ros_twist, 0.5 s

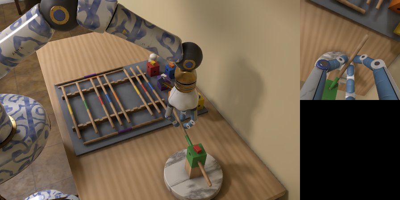R 615 -164 116, 0 1 -100, 99 -13 0, 16, tips 0 -14 147, 14 9 147, -13 9 147. Base. Camera 272 -706 807, 29 67 -68, 92 -40 0

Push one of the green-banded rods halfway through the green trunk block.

twist: {linear: {x: -0.011, y: -0.090, z: 0.001}, angular: {x: 0.00, y: 0.00, z: 0.00}}
gripper: {position: 0.012}
thumb: {thumb_x: 0.000, thumb_y: 0.000, thumb_z: 0.000}
index: {index_x: 0.000, index_y: 0.000, index_z: 0.000}
middle: {middle_x: 0.000, middle_y: 0.000, middle_z: 0.000}
cmd_vel: {linear: {x: 0.000, y: 0.000}, angular: {z: 0.000}}
